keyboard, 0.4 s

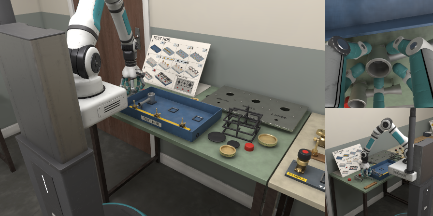R -175 588 1311, 0 100 -1, -98 0 21, 47, tips 0 -32 147, 30 -10 147, 19 26 146, -19 25 146, -30 -10 147. Base. Camera 632, -1 47 88, 100 3 0

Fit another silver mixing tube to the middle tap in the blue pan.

> x9 thumb 0 5 0 index -6 2 0 middle -2 -3 0 ring 3 -4 0 little 5 3 0
